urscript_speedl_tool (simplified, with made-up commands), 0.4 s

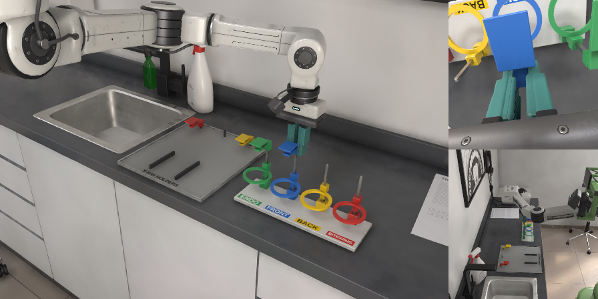R 172 495 877, 0 100 0, -81 0 59, 13. Base. Camera 647, 0 50 87, 100 -1 0

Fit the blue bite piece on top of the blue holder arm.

speedl(in_tool([-0.001, -0.001, 0.023, 0.00, 0.00, 0.00]), a=5)
rq_move(254)
set_base([0.000, 0.000, 0.000])
